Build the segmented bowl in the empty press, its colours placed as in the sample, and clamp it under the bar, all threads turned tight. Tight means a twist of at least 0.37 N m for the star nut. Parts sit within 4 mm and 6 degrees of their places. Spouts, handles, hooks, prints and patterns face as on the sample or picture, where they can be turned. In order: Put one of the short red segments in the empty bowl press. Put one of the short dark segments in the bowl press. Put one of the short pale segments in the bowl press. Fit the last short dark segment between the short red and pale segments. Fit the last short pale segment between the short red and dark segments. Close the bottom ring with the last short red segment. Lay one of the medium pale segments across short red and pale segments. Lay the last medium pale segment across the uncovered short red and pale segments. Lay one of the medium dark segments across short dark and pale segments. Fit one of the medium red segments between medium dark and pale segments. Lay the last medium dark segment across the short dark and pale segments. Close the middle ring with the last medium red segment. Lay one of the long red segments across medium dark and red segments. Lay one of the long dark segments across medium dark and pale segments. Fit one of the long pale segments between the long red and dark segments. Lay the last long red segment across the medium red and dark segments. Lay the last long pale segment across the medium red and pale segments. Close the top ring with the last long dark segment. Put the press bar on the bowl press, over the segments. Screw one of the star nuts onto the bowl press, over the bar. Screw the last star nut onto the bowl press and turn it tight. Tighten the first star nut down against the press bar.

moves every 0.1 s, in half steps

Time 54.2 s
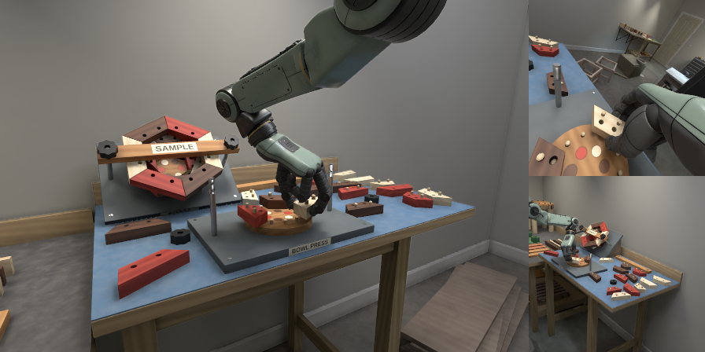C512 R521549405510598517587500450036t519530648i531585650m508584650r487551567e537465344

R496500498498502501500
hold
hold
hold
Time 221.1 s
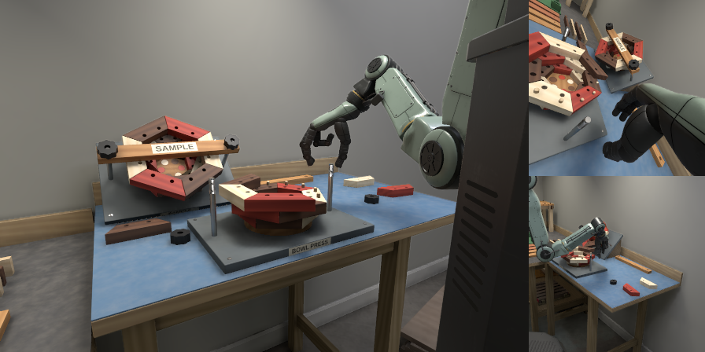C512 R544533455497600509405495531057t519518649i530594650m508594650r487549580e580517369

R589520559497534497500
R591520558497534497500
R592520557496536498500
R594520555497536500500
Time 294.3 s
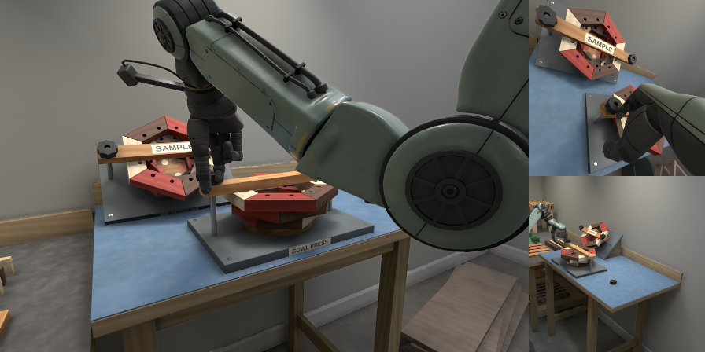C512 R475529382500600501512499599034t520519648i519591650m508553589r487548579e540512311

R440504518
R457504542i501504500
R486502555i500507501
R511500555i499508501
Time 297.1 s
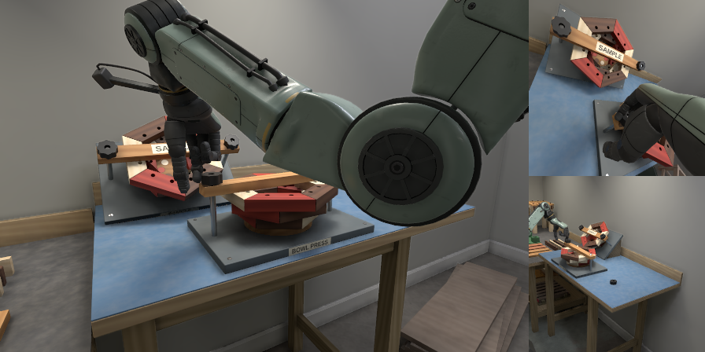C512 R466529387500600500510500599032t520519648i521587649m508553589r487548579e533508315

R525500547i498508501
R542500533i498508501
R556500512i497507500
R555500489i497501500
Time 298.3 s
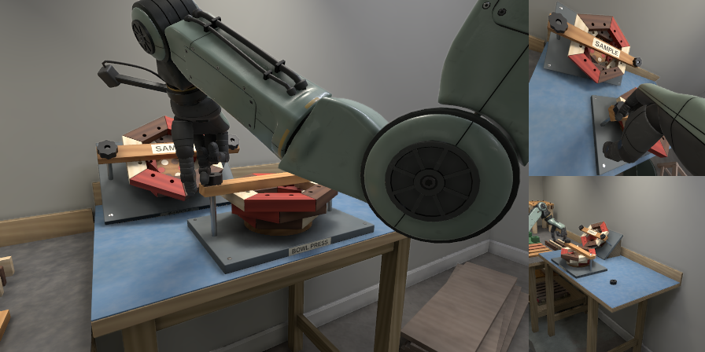C512 R469529382500600501511499599032t520519648i520586649m508552589r487548579e536510312

R478502549i500506501
R504500553i499508501
R525500547i499509501
R542500533i498509501
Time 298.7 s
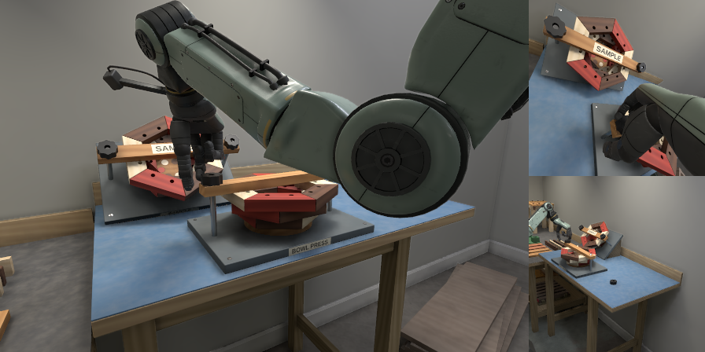C512 R467529392500600500510500600034t520519648i522591650m508553589r487548579e533508317

R544502523i497507500
R528500521i497501500
R508498517i499498500
R499500508i500496500
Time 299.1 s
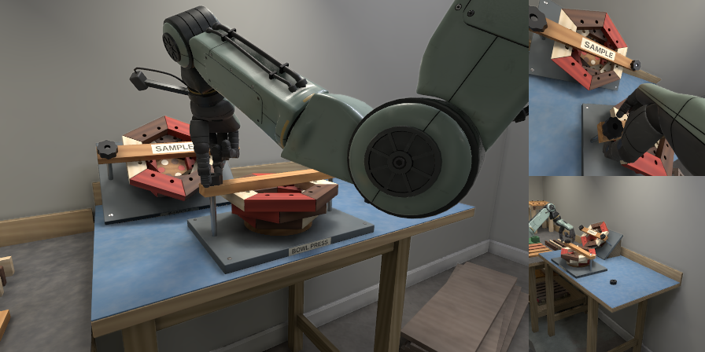C512 R474529397500600500510500599037t520519648i519597650m508553589r487548579e536508319

hold
hold
hold
hold
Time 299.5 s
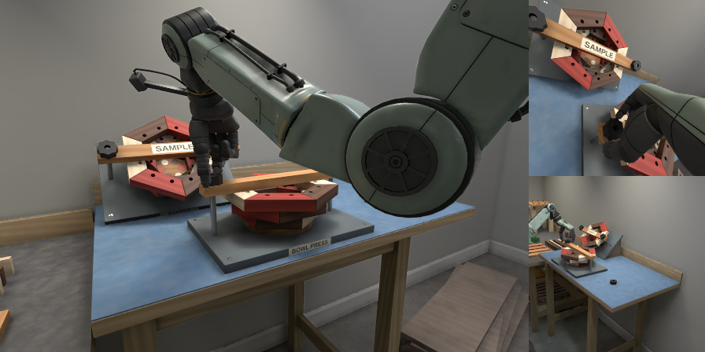C512 R473530397500600500511500599035t520519648i519594650m508553589r487548579e536508319

R505478503t500501501i501498500
R513460510500498500500t500502500i501497499
R532464523500496500500t500507500i501492499m500500498r500500498
R552482535500494500500t500501500i500499500m500500501r500500501
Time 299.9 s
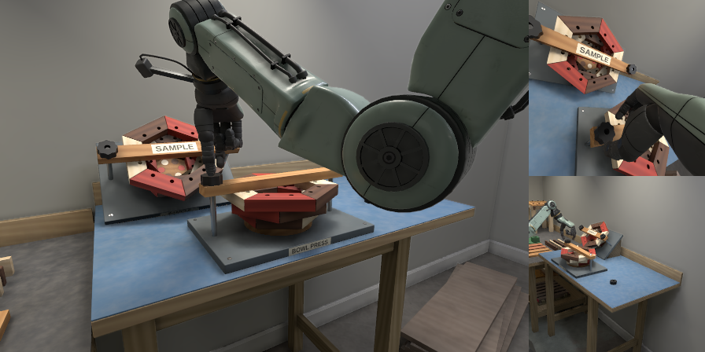C512 R477524400500600500509500600031t520521649i520590649m508553589r487548579e537508321

R569494547500490500500i500502500m500500501r500500501
R584500556500488500500
R589502559500488500500
R589502559500488500500
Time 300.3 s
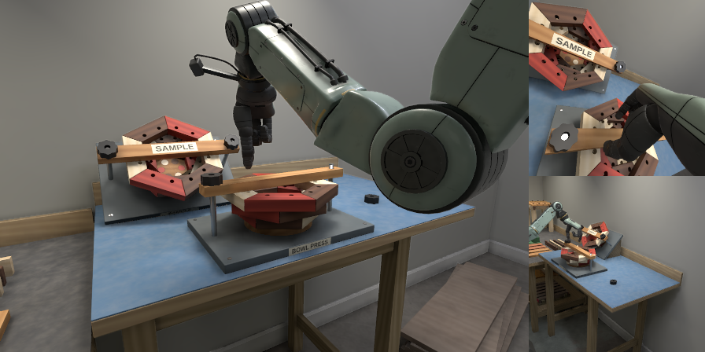C512 R494523412500600500500500600032t520521649i520592649m508553590r487548580e545510324

R589502559500488500500
R588502560502488499500
R588502560502488499500
R588502558501490502500
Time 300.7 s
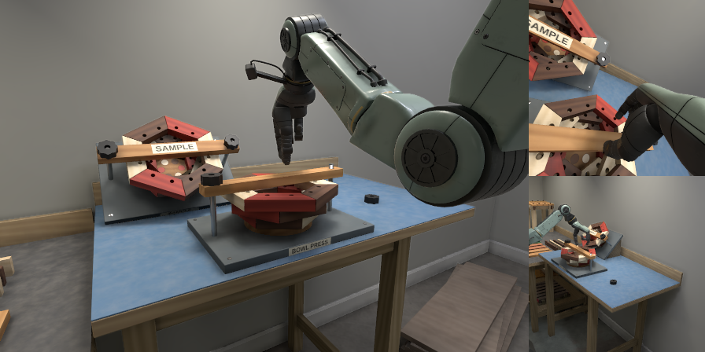C512 R514524425500600500491500600033t520521649i520592649m508553590r487548580e554510329

R588504558501490502500
R589504559502488499500
R588502560502488499500
R588504560500488500500
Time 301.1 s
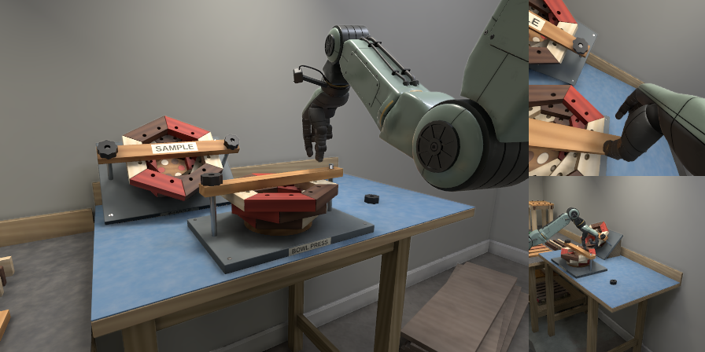C512 R534524438500600500481500598033t520521649i520592649m508553590r487548580e562508336

R586514559500488500500
R584526556503490500500
R581540553503490500500
R577550551502490499500
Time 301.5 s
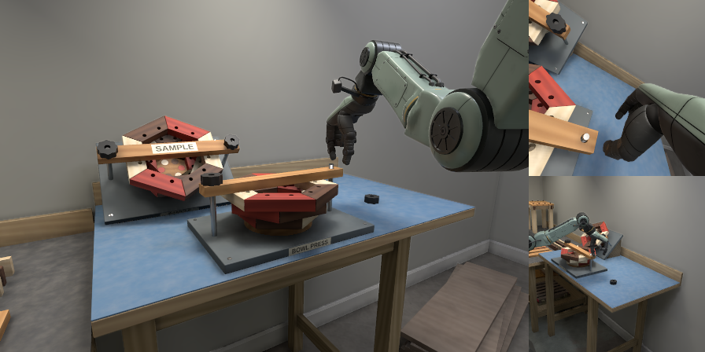C512 R553530451500600500473500596033t520521649i520592649m508553590r487548580e570504344

R576552552502490499500
R574554550500490500500
R572552547503492500500
R568550546503492500500
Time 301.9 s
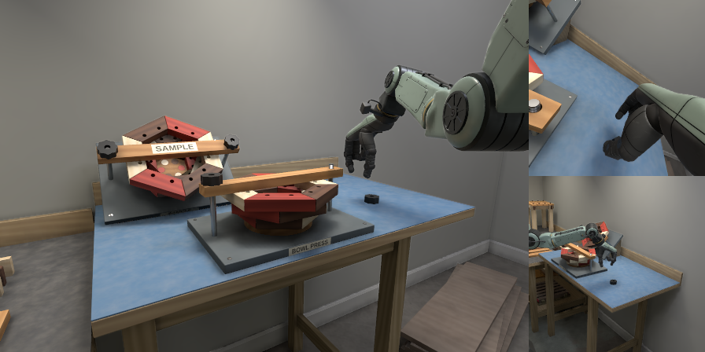C512 R570542463499600500465500594033t520521649i520592649m508553590r487548580e578499352

R558546540502492499500
R548540533502494499500
R533534522502496499500
R523526515502496499500
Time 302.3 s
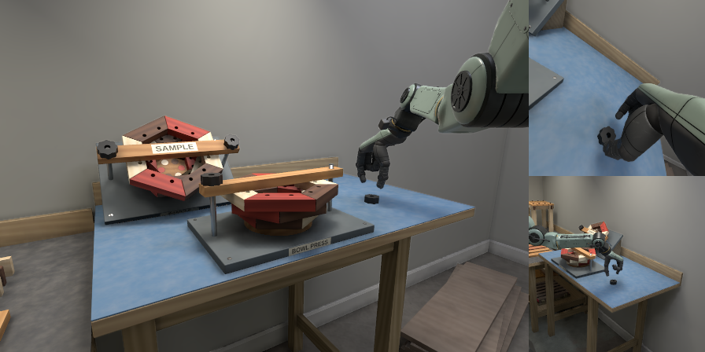C512 R581551470500600500460500592033t520521649i520592649m508553590r487548580e584492359

R509514508
hold
hold
hold
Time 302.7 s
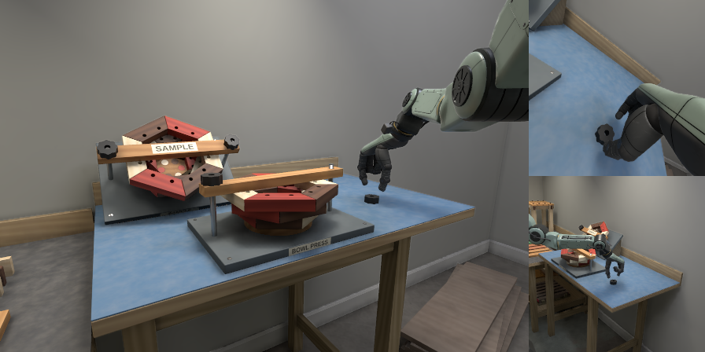C512 R582553471500600500459500591033t520521649i520592649m508553590r487548580e585490361

hold
R500516500
R500532500
R498540501
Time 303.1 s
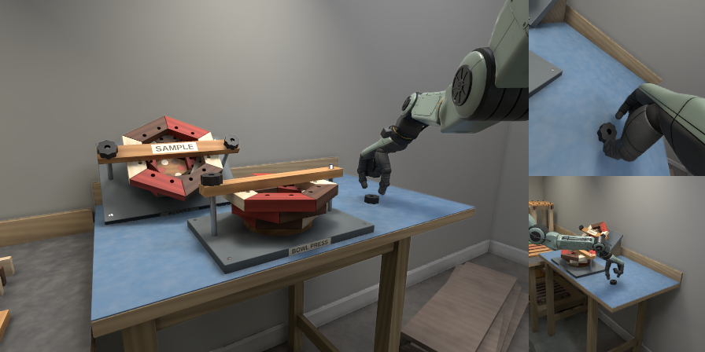C512 R582556471500600500459500591033t520521649i520592649m508553590r487548580e585490361

R498540501
R499530498
R500518500
R500508500
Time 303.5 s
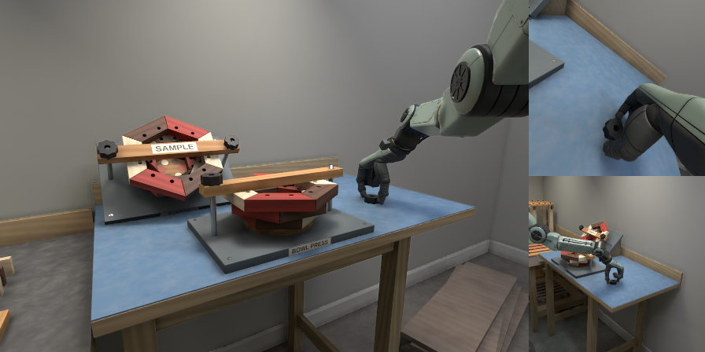C512 R582563471500600500459500591033t520521649i520592649m508553590r487548580e585488362

hold
hold
Rt500502500
Rt500505500i500497501
Rt500505500
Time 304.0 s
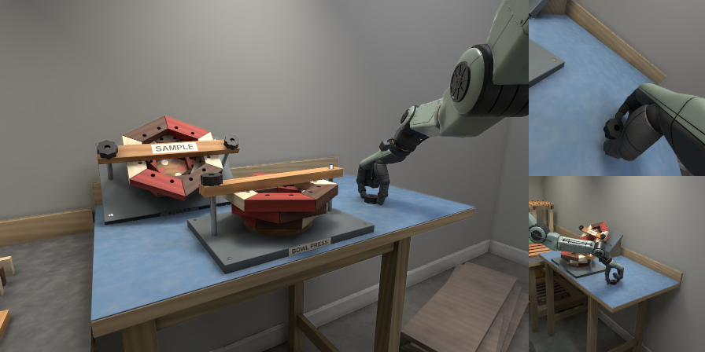C512 R582563471500600500459500591029t520523649i520591650m508553590r487548580e585489362

Rt500505500i500496500
Rt500504500i500495500
Rt500504500i500495500
Rt500504500i500496500
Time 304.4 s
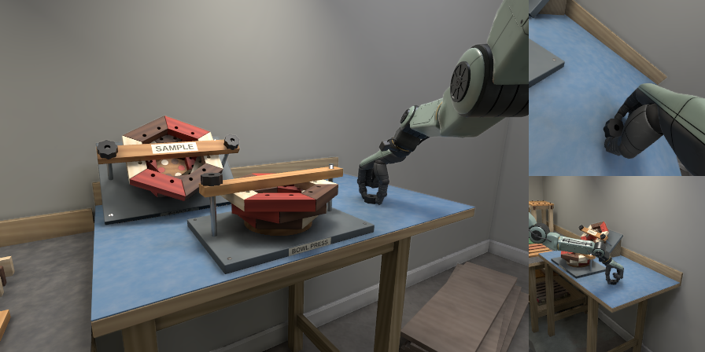C512 R582563471500600500459500591023t520528649i520586650m508553590r487548580e585489362

Rt500501500i499500500
Rt501514497i502485497m500500498r500500498
Rt502529491i504470491m500499496r500500496
R499496498500498500500t504540485i507459484
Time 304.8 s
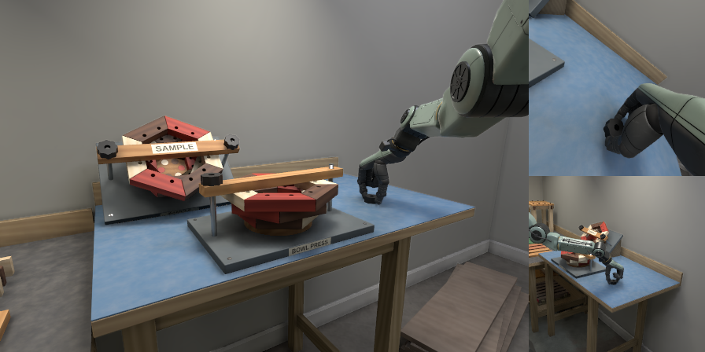C512 R582563471500600500459500591019t520530648i520584650m508552587r487548577e585489362

R491476492500492500500m500500496r500500496
R481452482500482500500t504540485i507459484m500500496r500500497
R465438469500468500500m500500496r500500497
R452432459498458501500m500500496r500500497
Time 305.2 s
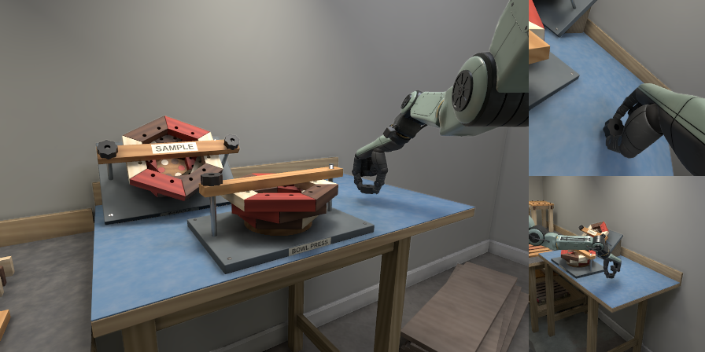C512 R576553466500600501443500582018t518531648i523584650m508552582r487548573e584492359

R444430453498452501500
R440432451498448501500t507540485m500500496r500501497
R438434449498446501500
R439434447498446501500m500501497r500501497
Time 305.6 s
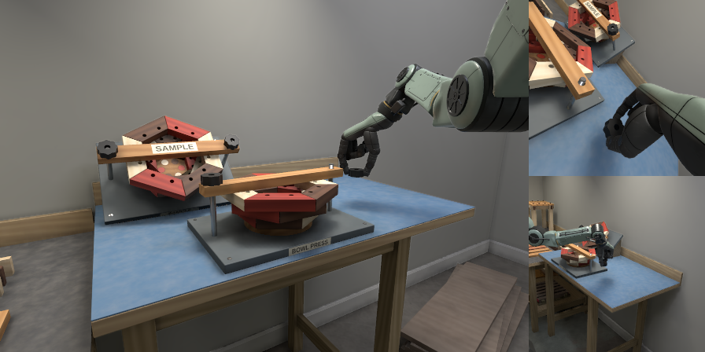C512 R563538455500600501416499555018t518531648i524584650m508552578r487549570e582494357

R437434448497444500500
R437438448496444501500t508540484m500501498r500501498
R443452451496448501500
R446466456498454501500
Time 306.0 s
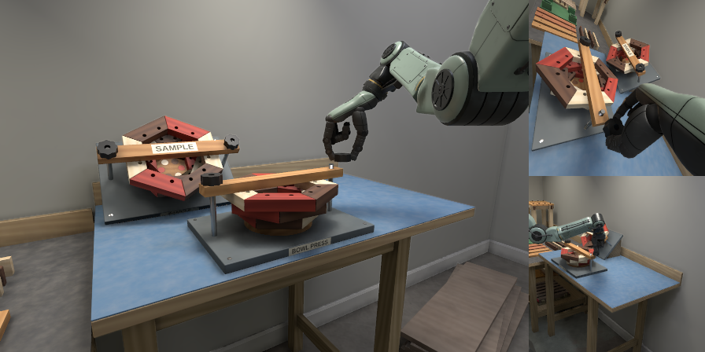C512 R550526444501600501402500517019t519531648i524584650m508553576r487550568e577491360

R455482464498462501500t508540485m500501500r499501499
R465494469497468503500
R474502477496476501500
R480504485497484500500
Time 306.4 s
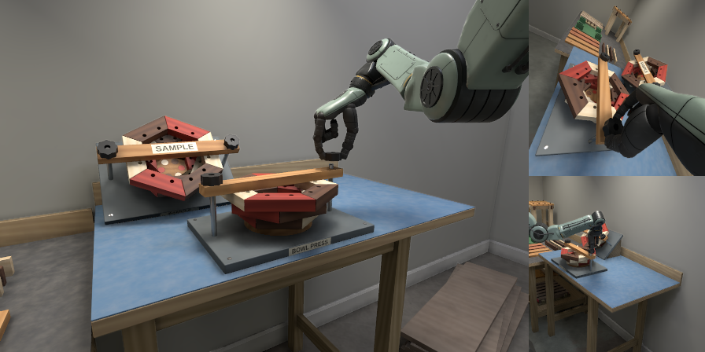C512 R543525438500600500400500496019t521531649i524584650m508554576r486551567e574490361

R489502493500492500500
hold
hold
R500500500498500501500
R500500500
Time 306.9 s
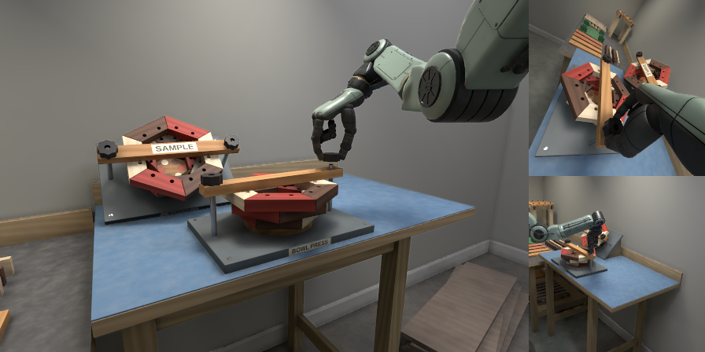C512 R542525437500600500400500493019t521531649i524584650m508554576r486551567e573490362

hold
hold
R502504499
R503510500
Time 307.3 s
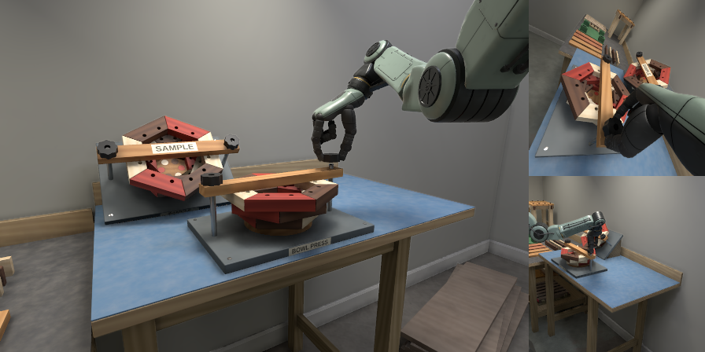C512 R542526437500600500400500493019t521531649i524584650m508554576r486551567e573490362

R501512502t507540484
R501508502
R500508500
R500508500
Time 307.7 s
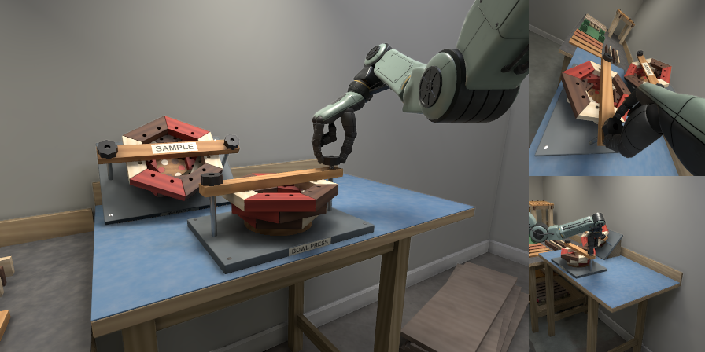C512 R543527437500600500400500493019t523531649i523584650m508554576r486551567e573490361

R500510500
R500512500
hold
R500512500500506500500
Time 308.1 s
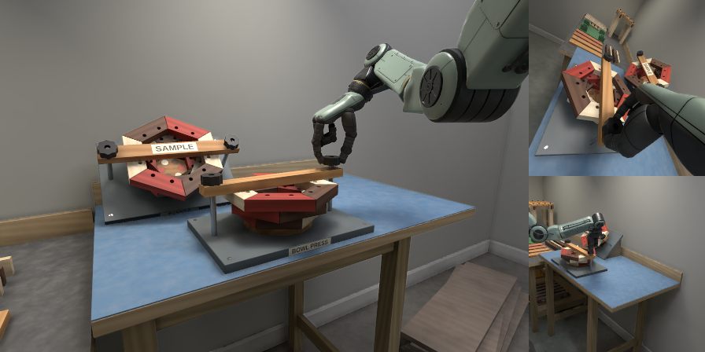C512 R543527437500600500400500494019t523531649i523584650m508554576r486551567e573490361

R500512500500536500500
R500512500499568498500
R500512497499580498500
R497506497500582500500
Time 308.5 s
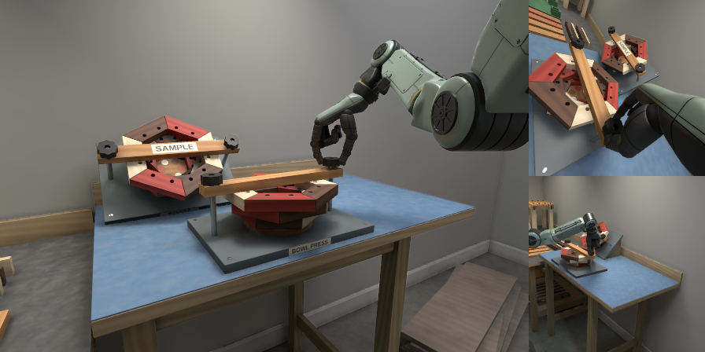C512 R543528438500600500409500542019t523531649i523584650m508554576r486551567e573499351

R497506497500582500500
R497506497500580500500
R497506497500578500500
R496506498500576500500
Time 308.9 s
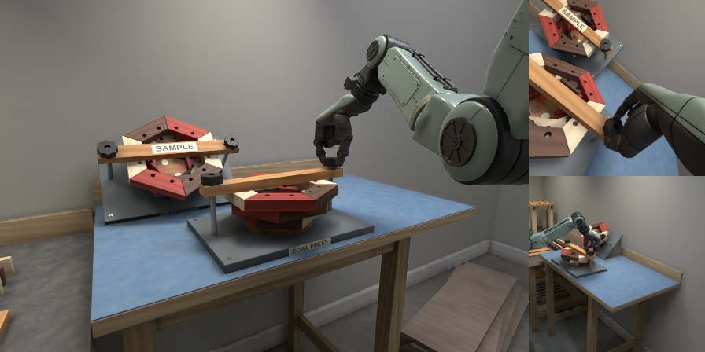C512 R543528437499600500449500586019t522531649i523584650m508554576r486551567e570508338

R496506498500574500500
R496506498499574498500
R496506501499574498500
R496506501500574497500
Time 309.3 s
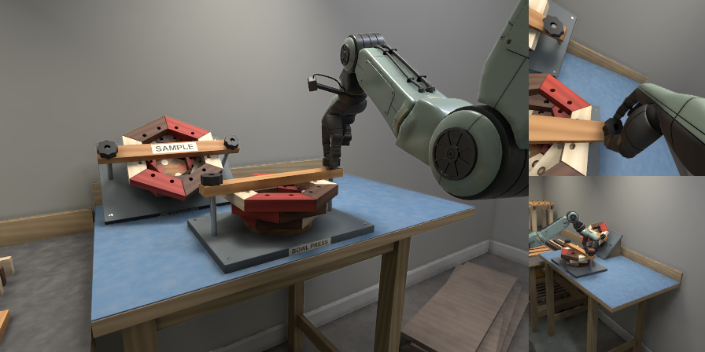C512 R543528437499600500503500600020t522530649i523583650m508554576r486551567e564510332

R497506500500574497500
R496506501500576500500
R497504503500568500500
R497504503499538498500
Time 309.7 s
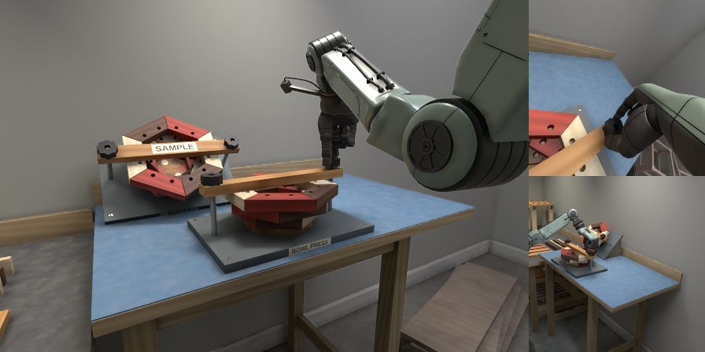C512 R543528437500600501552499586019t522530648i523583650m508554576r486551567e558508334

hold
hold
Rt505527492i502473491
Rt501507499i500493499
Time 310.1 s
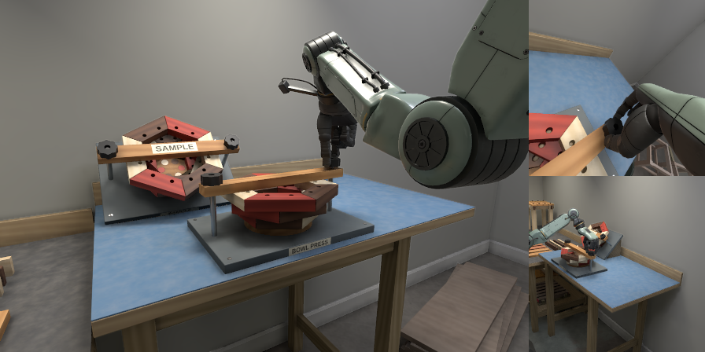C512 R543528437500600500553500585020t522530649i523584650m508554576r486551567e557507335

Rt499500500i500501500
R498504501t500499500
R497500497i500501500
R497496490t501500500
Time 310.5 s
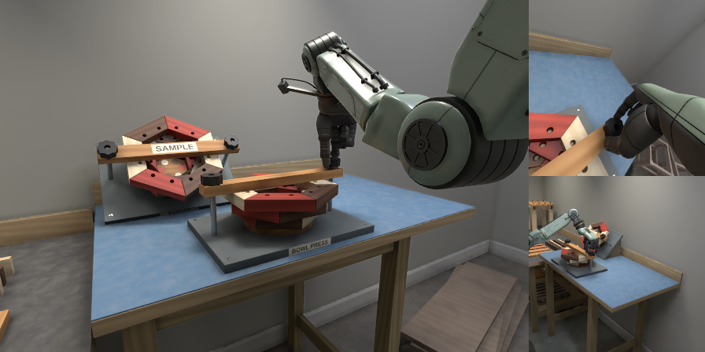C512 R542528437500600500553500585023t522528649i523587651m508554576r486551567e557507335

R505496471t500497500i500502500
R512498452t499492499i499505499m500499505r500498505
R503502441t499491500i498505499m500500507r501499506
R483500444t498493500i497501499m500500507r500500508
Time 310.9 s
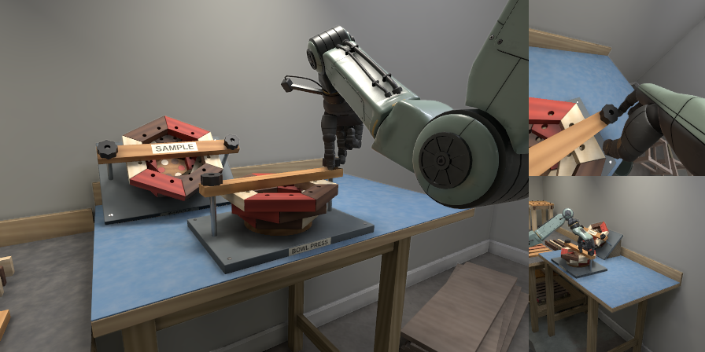C512 R544528427500600501553499585038t521521648i520601650m508554581r486550572e558511329

R461500462497500500500t499497500i498497499m500500507r500499507
R448502483i499494499m500499506r500499506
R442502511i501492500m500499505r501498504
R443502538i501496500
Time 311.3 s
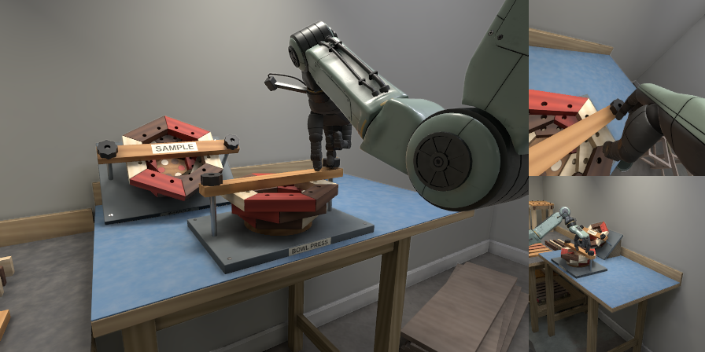C512 R534527424500600500554500584033t520519648i519589649m508553588r487548579e555511327

R470506555
R501506558i500507501
R529502546i500508501
R550498529i499509501
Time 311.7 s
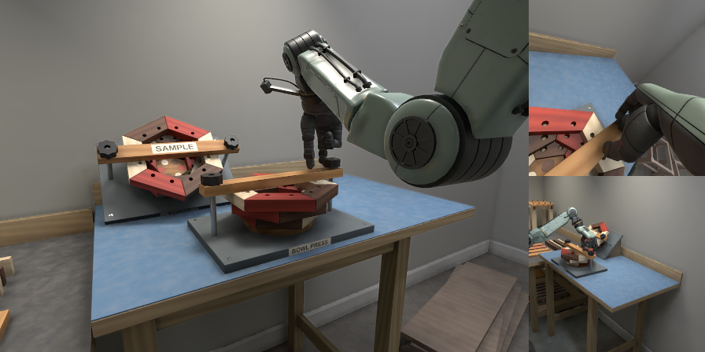C512 R534528435500600499553501585034t520519648i521592650m508553589r487548579e553507335

R556500506i499508500
R553500483i498504500
R537500463
R516500453i500497500
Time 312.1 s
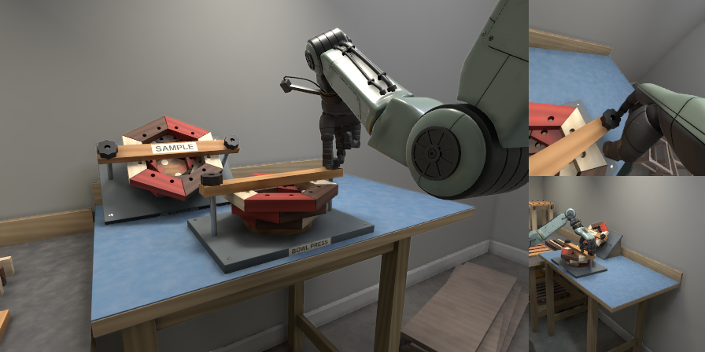C512 R544528430500600500553500585038t520519648i519599650m508553589r487548579e558509332

R489502452i500495500
R470502460
R454502478i501493500
R443500500i502493500
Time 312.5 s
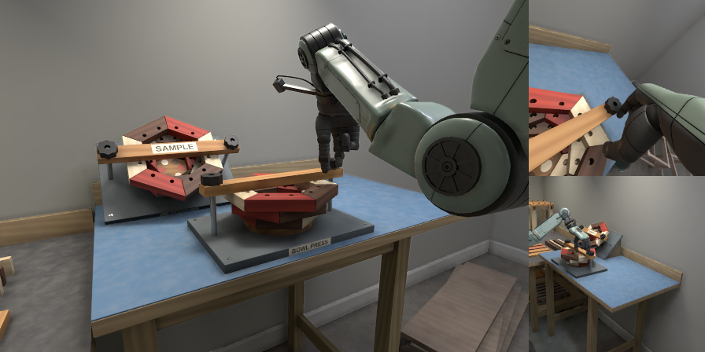C512 R538528422500600500555500584035t520519648i519593650m508553589r487548579e557512326

R443500528i502495500
R459504551
R491506559i501505501
R522502552i500507501
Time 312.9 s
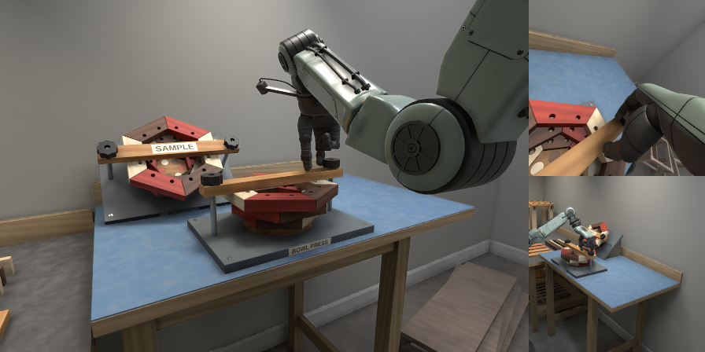C512 R532529432501600499553500585033t520519648i521590650m508553589r487548579e552508333

R542498536i500507500
R551498515i499507500
R554500490i498506500
R546500471i497501500
